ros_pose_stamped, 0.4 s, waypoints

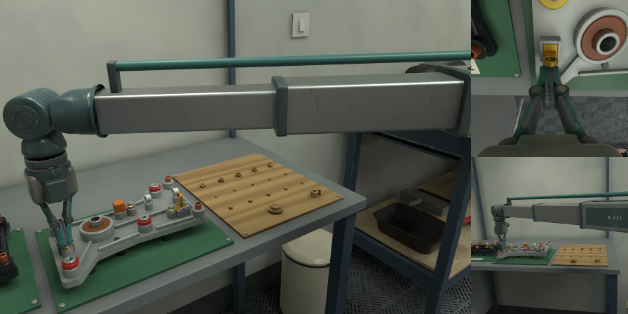R 871 -507 79, 0 0 -100, -100 -6 0, 0. Base. Camera 916 139 464, -50 -78 -38, -84 55 -1
pose: {position: {x: 0.8707, y: -0.5072, z: 0.0786}, orientation: {x: -0.729, y: 0.684, z: 0.001, w: 0.001}}
gripper: {position: 0.0000}
base: {forward: 0.0000, left: 0.0000, turn_left: 0.000}

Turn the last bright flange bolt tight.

pose: {position: {x: 0.8707, y: -0.5072, z: 0.0735}, orientation: {x: -0.914, y: 0.406, z: 0.001, w: 0.001}}
base: {forward: -0.0001, left: 0.0000, turn_left: 0.000}
